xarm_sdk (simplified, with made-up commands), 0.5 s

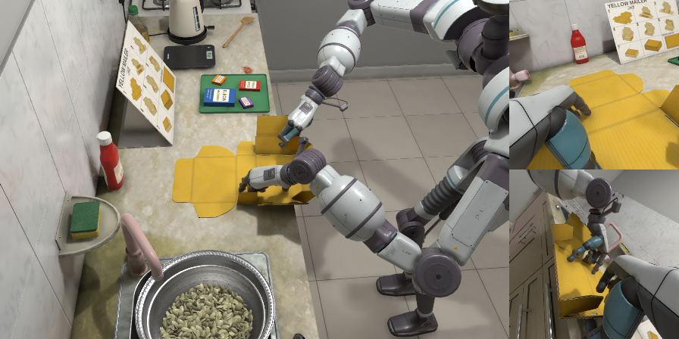R 608 -118 952, 44 8 -90, 55 77 34, 33, tips 25 21 137, 24 95 139, 9 54 93. L 704 52 918, -2 -37 -93, -100 5 0, 85, tips 22 15 150, 21 -127 153, 9 -54 92. Base. Camera 842 1146 2112, -7 -70 -71, -100 9 1
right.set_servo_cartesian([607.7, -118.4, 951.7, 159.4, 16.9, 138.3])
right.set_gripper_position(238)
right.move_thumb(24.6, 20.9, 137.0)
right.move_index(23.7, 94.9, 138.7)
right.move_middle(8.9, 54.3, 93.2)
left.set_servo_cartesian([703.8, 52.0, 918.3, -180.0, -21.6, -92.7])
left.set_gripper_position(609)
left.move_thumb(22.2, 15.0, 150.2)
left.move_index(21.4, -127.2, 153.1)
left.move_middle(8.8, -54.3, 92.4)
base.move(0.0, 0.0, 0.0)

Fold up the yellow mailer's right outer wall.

right.set_servo_cartesian([610.1, -96.7, 952.8, 171.0, 17.9, 161.1])
right.set_gripper_position(224)
right.move_thumb(22.6, 22.9, 136.0)
right.move_middle(8.9, 54.3, 93.4)
left.set_servo_cartesian([702.4, 50.3, 901.5, -180.1, -21.6, -92.6])
left.set_gripper_position(504)
left.move_thumb(18.9, 8.2, 151.3)
left.move_index(21.0, -112.3, 156.1)
left.move_middle(8.8, -54.3, 92.5)
